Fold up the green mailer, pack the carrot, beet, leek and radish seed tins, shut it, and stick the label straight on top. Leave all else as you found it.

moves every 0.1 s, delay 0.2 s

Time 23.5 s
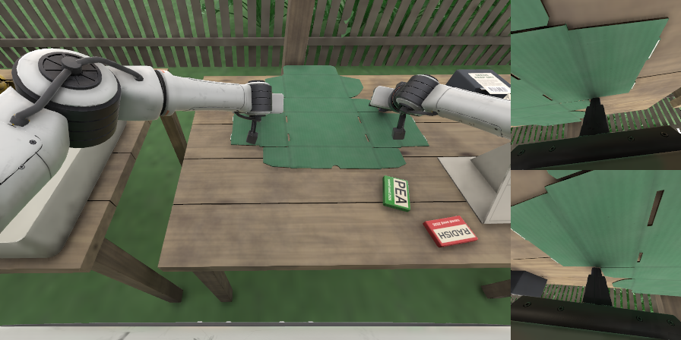C552 R602612398524568569405500532000e612546284 L499612397501568574400501501000e447536302 E500553

R453506496493491502500 L458505496492499501500
R454506495493491503500 L457505496492499501500
R451506494492490503500 L454505495492499501500
R448506493491490503500 L453505494492498501500
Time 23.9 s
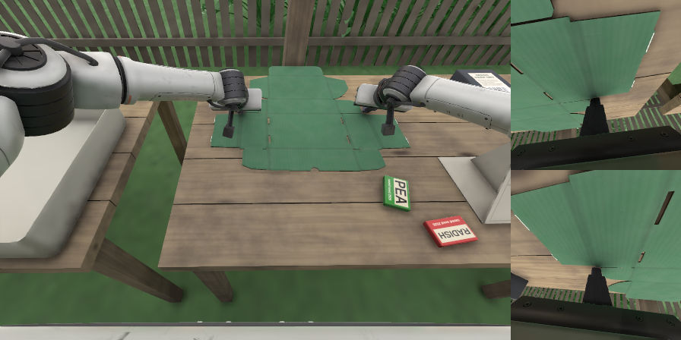C552 R586612396516574565403501522000e609544287 L484612395501575566400501501000e434532302 E500553

R449506491492490502500 L454505492492499501500
R450506489492490502500 L454505490492499501500
R450506486491490502500 L454505487491498501500
R452506481491490502500 L457505482491499501500
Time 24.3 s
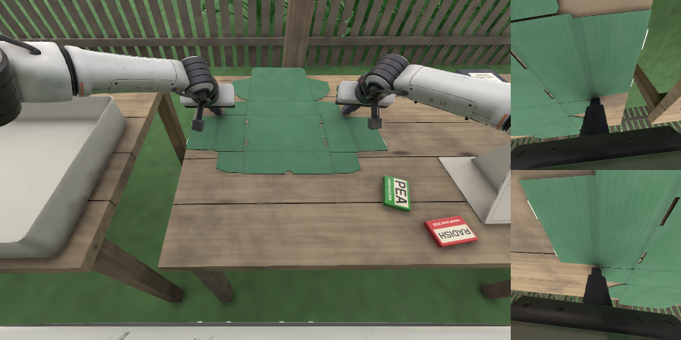C552 R569612393507581558400501509000e603543291 L466612391501581558400501500000e421529299 E500553

R458506474491492502500 L464505475491500501500e473490489
R469506466491495502500 L473505467491499501500
R481506460491498502500 L483505461491499501500
R490506457491499502500 L492505459491500501500
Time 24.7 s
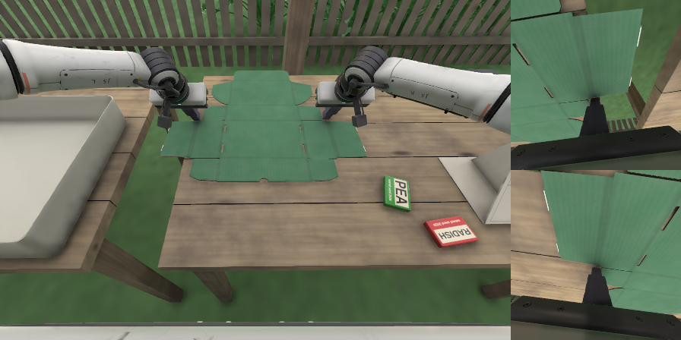C552 R555613385501586550400502500000e600541293 L453613383501587550400501499000e409526294 E500553

R496506458490499501500 L498505460492500501500
R499506459490499501500 L500506460492500501500
R500506460490500500500 L500506461491500501500
R500506461489500500500 L500506463491500500500
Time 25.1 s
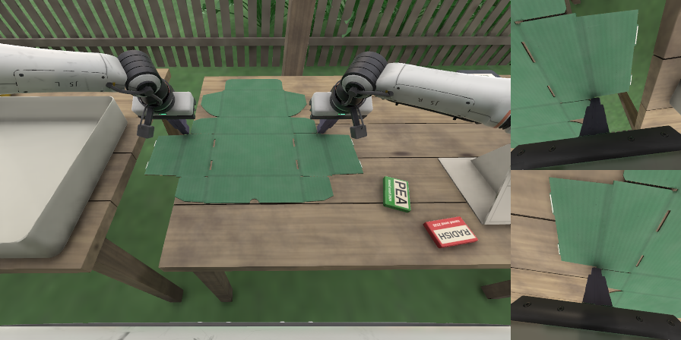C552 R551613369500590543400500499000e607540289 L451613368500591542400501499000e402522290 E500553

R500506464490500500500 L499506466492500500500
R500506466491500500500 L500505468493500500500
R501506467492500500500 L500503471494500501500e495493495
R501506469492500500500 L500500475495500500500
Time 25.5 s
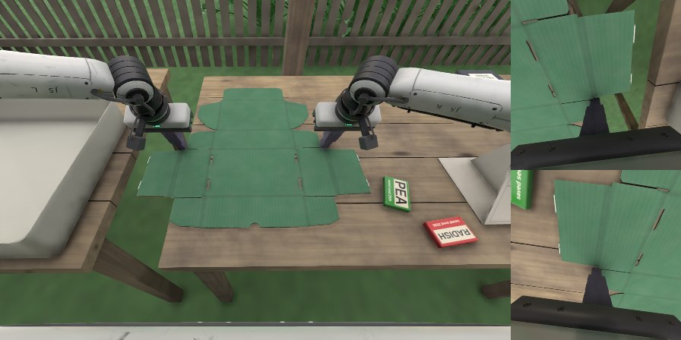C552 R552613355500594534400500499000e611539286 L451614353500595532400500499000e398521286 E500553

R501506477494500500500 L500500482
R500505486 L500500491498500500500
R500505492
hold
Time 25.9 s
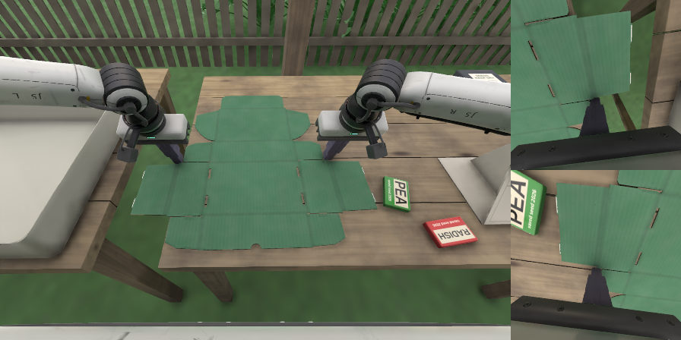C552 R552614346499596528400500499000e613539284 L451615343500596526400500498000e396519285 E500553

hold
B496500500
B484500500
B469500500
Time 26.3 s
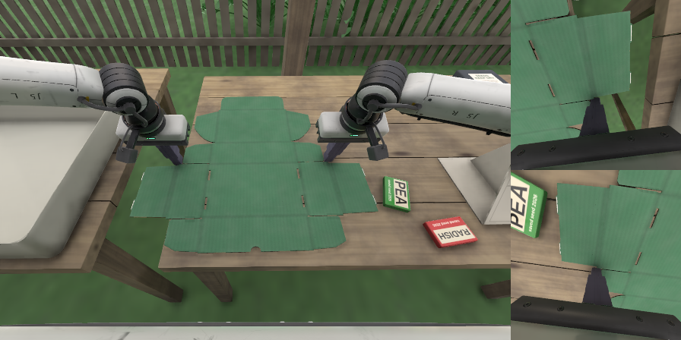C552 R552614346499596528400500499000e613539284 L451615343500597526400500499000e396519284 E500553

L500499498 B456500500
B449500500
B448500500
B453500500
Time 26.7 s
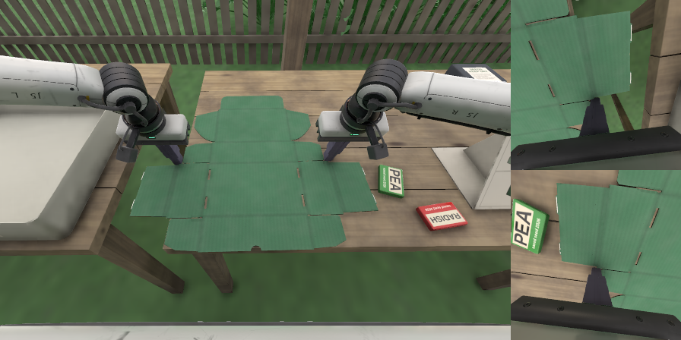C552 R552614346499596528400500499000e613539284 L451615343500597526400500499000e396519285 E500553

B464500500
B480500500
hold
hold
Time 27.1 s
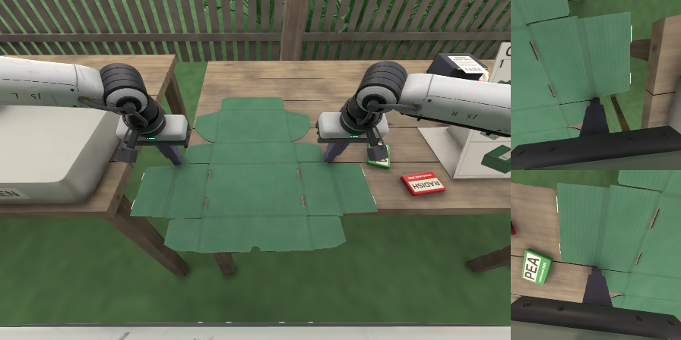C552 R552614346499596528400500499000e613539285 L451615343500597526400500499000e396519285 E500553

hold
hold
hold
hold
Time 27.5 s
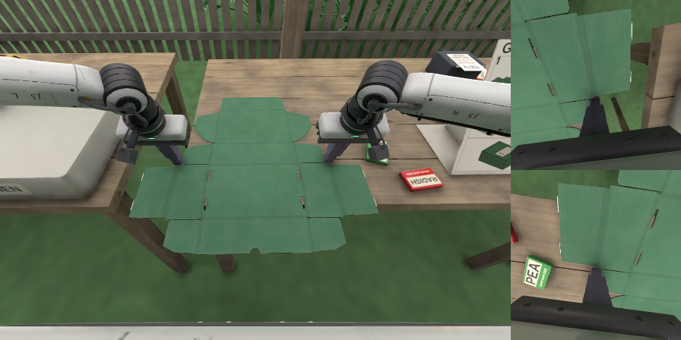C552 R552614344500596526400500499000e613539285 L451615343500597526400500499000e396519285 E500553

R503487504 L496488504
R505476505500502501500 L493476508499498499500
R498477496499508502500 L495478508496493496500
R489488484497514503500 L500487507493488493500
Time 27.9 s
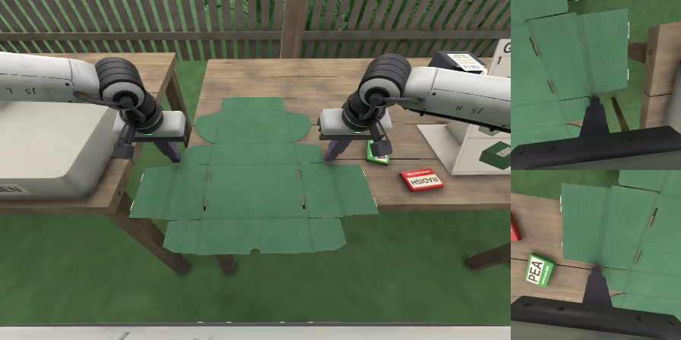C552 R553607345499597526400499502000e614537284 L449608345501597524400502496000e395517283 E500553

R484495480496517504500 L501494507492486491500
R484500479496518505500 L502497506493485491500
R483502478496518505500 L502498505493485492500
R483501478496518505500 L502499506492486492500
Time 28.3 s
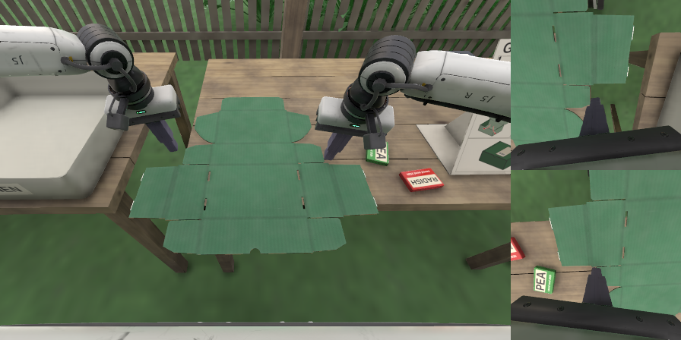C552 R547605337499598521403494524000e612536285 L449606348508598515403512477000e395519284 E500553

R483501478496518505500 L501499507492486491500
R483502478496518505500 L501500506493485491500
R484502478495517505500 L502499506493485492500
R484502479495517505500 L502500506492486492500
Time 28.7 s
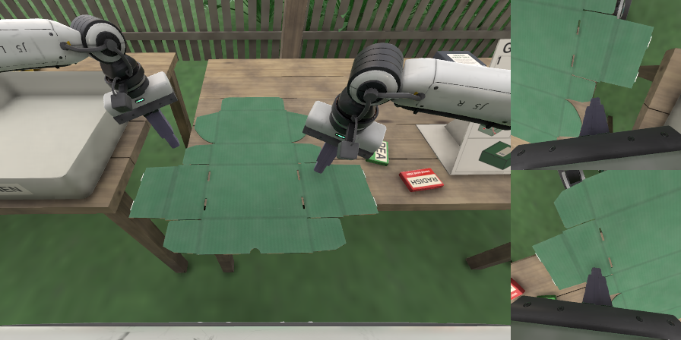C552 R539606327497599515416489553000e610538287 L450605351520598506415520451000e396522285 E500553

R483501479496518504500 L502500506492486491500
R483501478496518504500 L501500506493486491500
R483502478496518505500 L501499506493485492500
R484502478496518505500 L502499506493485492500
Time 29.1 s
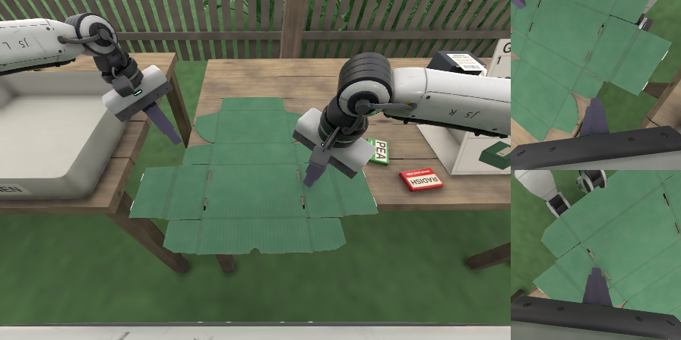C552 R532606318494599511431488572000e608539288 L451605353531595500428524434000e397526287 E500553

R484501479496518505500e496502502 L502499506492486491500e503506502
R483501479496518505500e495501503 L502499506492486491500
R483501478496518505500 L502499506493485492500
R484502478496517505500 L502500505493485492500
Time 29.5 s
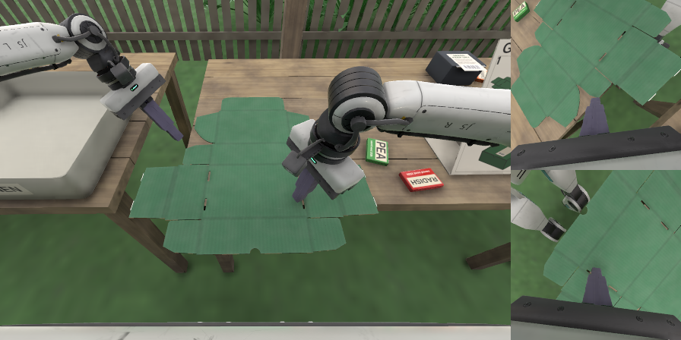C552 R524607307489599507458489590000e606541289 L452604356545589498451522416000e398529288 E500553

R484502478496517505500 L501499506493486491500
R483501479496518505500 L502499506492486491500
R483501479496518505500 L502500506492485491500
R484502478496518505500 L502500506493486491500
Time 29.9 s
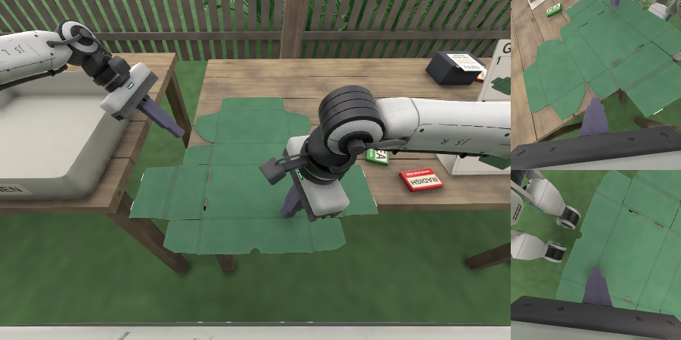C552 R518608299484599506481491598000e603544291 L452604358555583499471518406000e398533288 E500553

R484502478496518505500 L502501507493486491500
R484503479496517504500 L503502506493486491500
R486510483496515504500 L503503506493486491500
R490518486497511503500 L504506506493486491500
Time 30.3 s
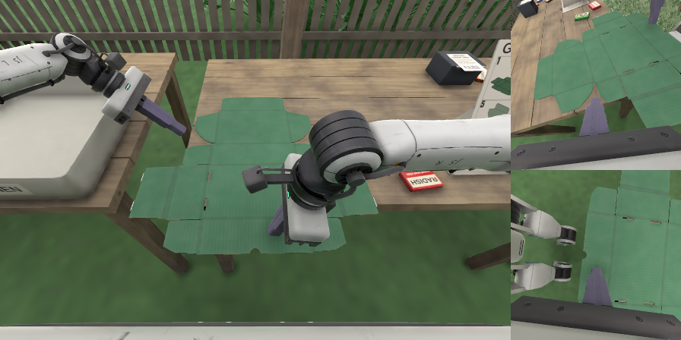C552 R510609289478597505511497599000e600548292 L453605361567574504497508400000e397537287 E500553

R495520493 L507514506495490490500
R498518499499502501500 L508521504497494491500
R500517501 L506516502499497494500
R501516501500500500500 L506505501
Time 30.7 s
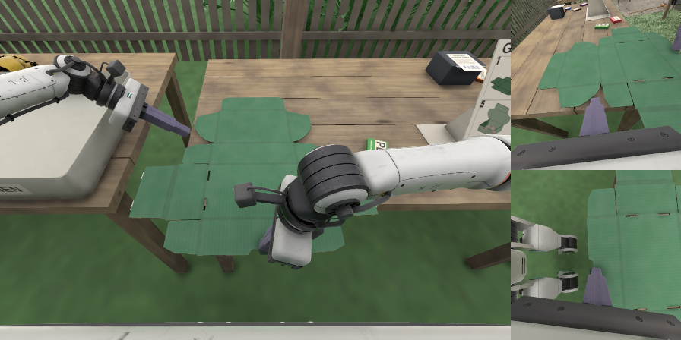C552 R508617286476597504519500598000e598554291 L456611363576565508511500401000e398544286 E500553

R501510501 L519499500501502495500
L536500499500505491500
R500501501 L544501499500506489500
R500498501 L542500500501505489500
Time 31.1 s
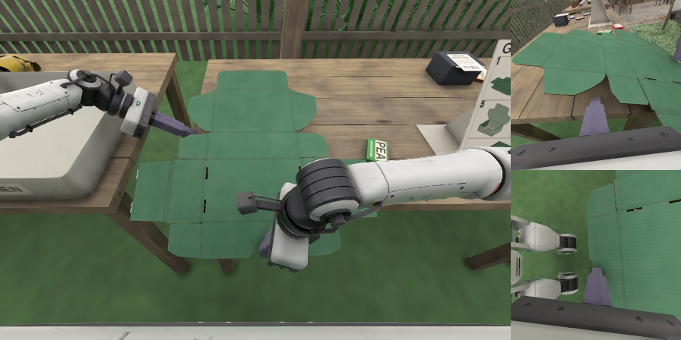C552 R508621286476597504519500598000e599556290 L467611363582557505506499400000e402549288 E500553

R500488500501502501500 L525500500501503493500
R500477501501504502500 L508500500
R500472506501507503500
R499472514501509504500
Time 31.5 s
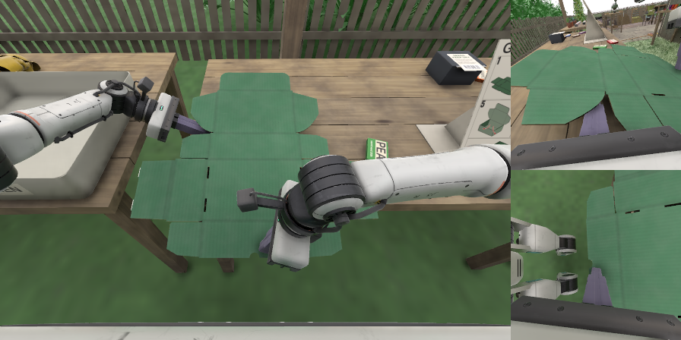C552 R508616286475597506522500598000e599554290 L476612363587550502502500400000e409554291 E500553

R499480528502512506500e510489497
R499487541504514507510
R499491547504516508509
R499494548504516508540
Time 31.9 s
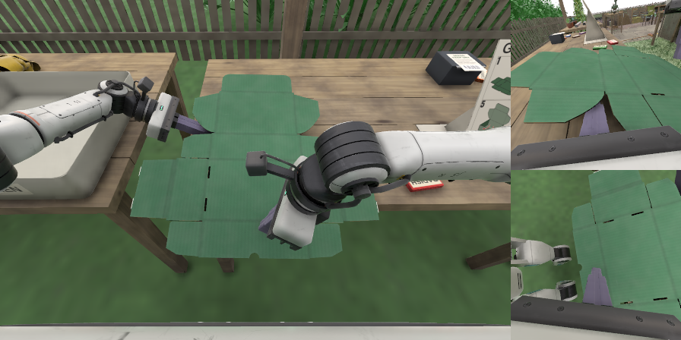C552 R507606301468593516541499591000e603550289 L476611363587550502503500400000e409554291 E500553

R499500548505516508540
R499506545505515508540
R500514534503512506540
R500519521502508503540
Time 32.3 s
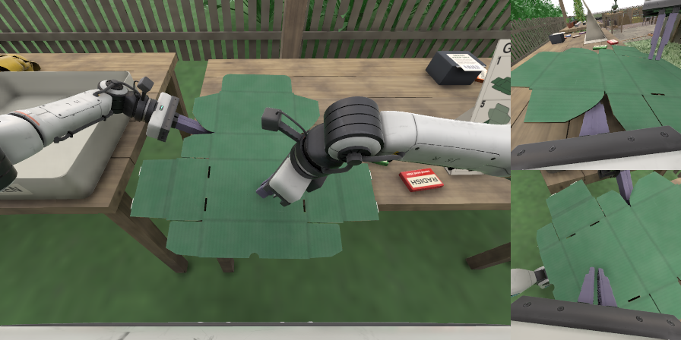C552 R507607321462588529561500579008e606553287 L476611363587550502503500400000e409554291 E500553

R499518509502503501540
R500515503501501501540
R500516501500500500540
R502518501500500499540
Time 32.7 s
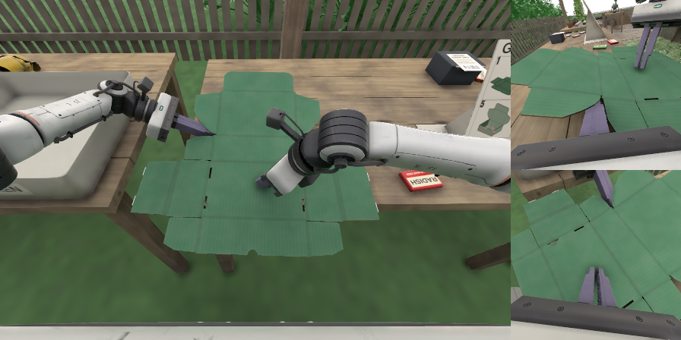C552 R506612324461586533565501576026e606557286 L476612364587550502503500400000e409554292 E500553

R504517502499501499540
hold
hold
hold
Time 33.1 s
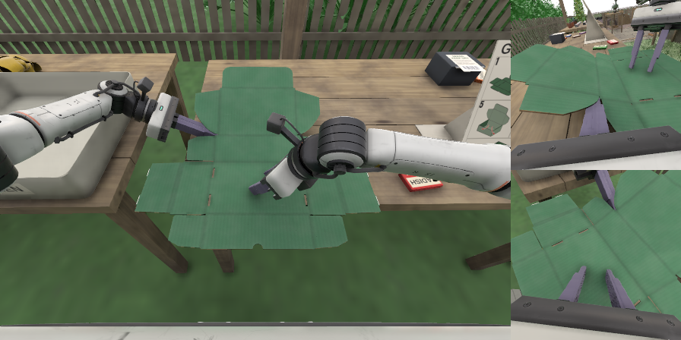C552 R506612324460585533565500576058e606558286 L476611364587550503503500400000e409554292 E500553

hold
hold
L508497504
L513492506e507492506
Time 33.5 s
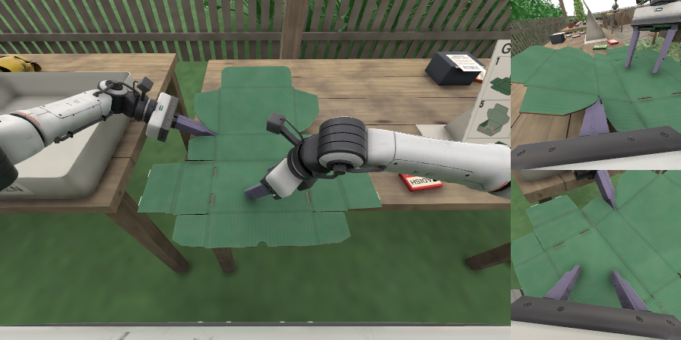C552 R506612325460585534565500576076e606558286 L476611364587550503503500400000e409554292 E500553

L513484500500502500500
L510479489500504500500
L508478481500507500500
L509480476499509500500
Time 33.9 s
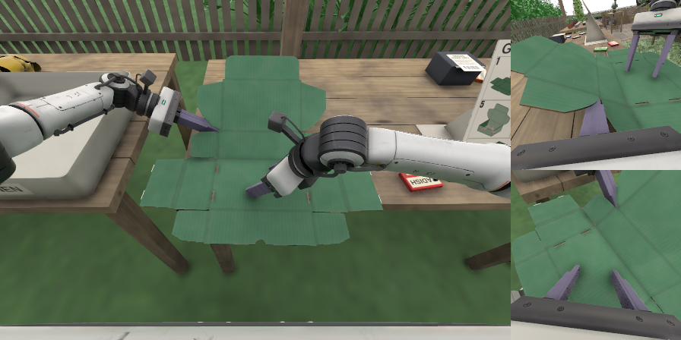C552 R507612326461585534566500575076e606558285 L478606363586550501501501400000e408550292 E500553

L510482473499510499500
L511484471499509499500
R500517495498498498500 L510487472
R500517494 L509489477500501500500
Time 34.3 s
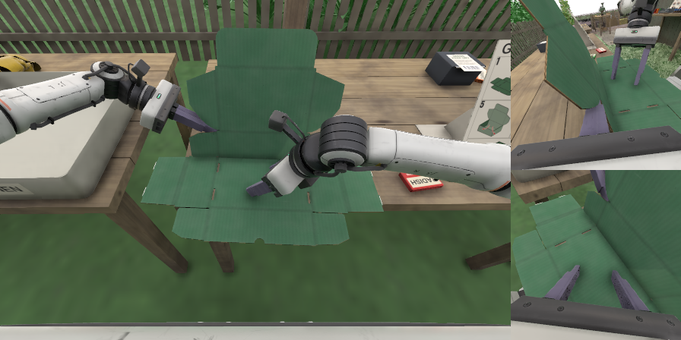C552 R507612326461585535567500574076e606558285 L480599351586550490489500401000e402546289 E500553

L506494495500499499500
L506500513498499498500
L505506526498499498500
L503509529499498499500
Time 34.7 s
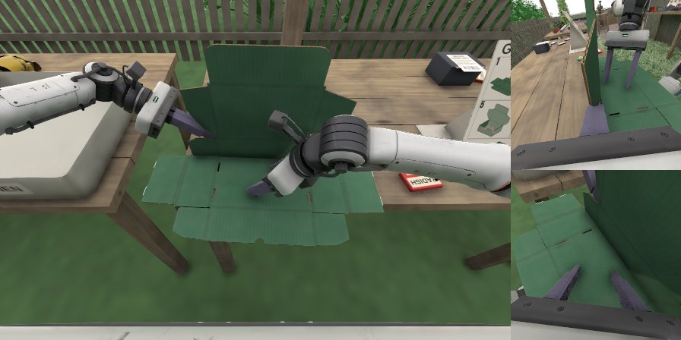C552 R507612326461585535566499575076e606558285 L480598351586551493491501400000e399545288 E500553

L500519531500493500500
R502515496 L498528531500489500500
R508502501e503492501 L497529521500491501500
R517490507498497497506 L497526510
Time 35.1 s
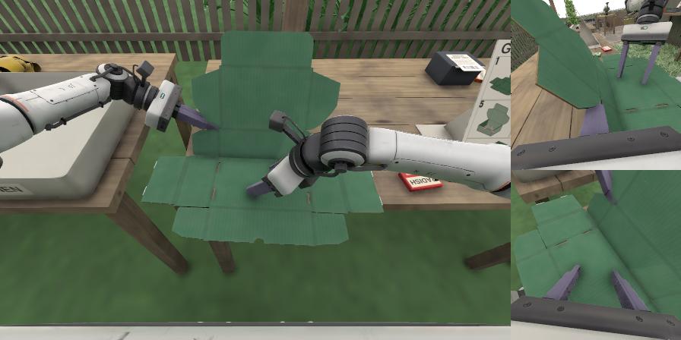C552 R507612326460585534565500576076e606558285 L480606365587549502502500400000e410551293 E500553

R529487508499491499500 L499515504501498501500
R537491502500485500512
R541497498500483500500 L499501500
R540500498500483500512
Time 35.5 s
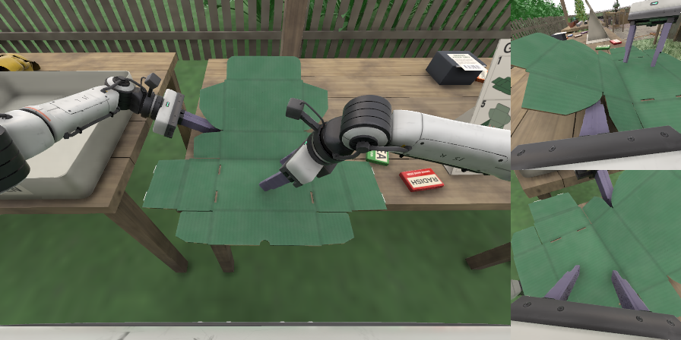C552 R521609328457586527553500585088e616552280 L479611366586550504504501400000e412554293 E500553

R540500498500483500500
R541500498500483500506
R541500498500483500500
R540501498500483499506
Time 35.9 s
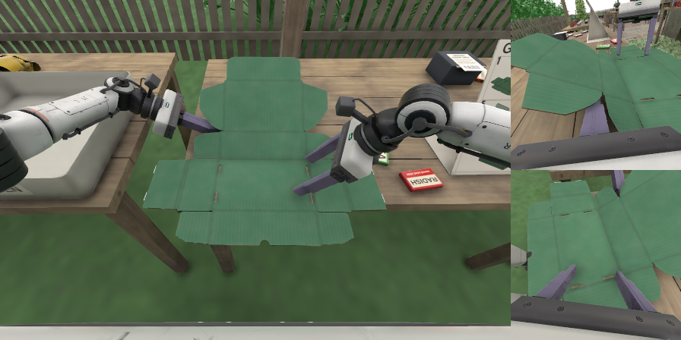C552 R539608327452586515530500595100e626548268 L479611366586550504504501400000e412554293 E500553

R540501498500483499500
R539501498500483500504
R535506498500485500500
R527511499500489499500
